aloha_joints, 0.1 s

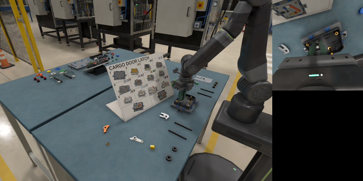R joints -31 27 116 0 37 50, 373 113 50, 0 0 -100, -34 -94 0, 15. Torso joints 487. Base. Camera 141 887 553, 51 -69 -52, -80 -60 2
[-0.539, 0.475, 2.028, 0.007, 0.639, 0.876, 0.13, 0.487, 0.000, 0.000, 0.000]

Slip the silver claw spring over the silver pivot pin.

[-0.539, 0.488, 2.031, 0.007, 0.622, 0.876, 0.00, 0.487, 0.000, 0.000, 0.000]
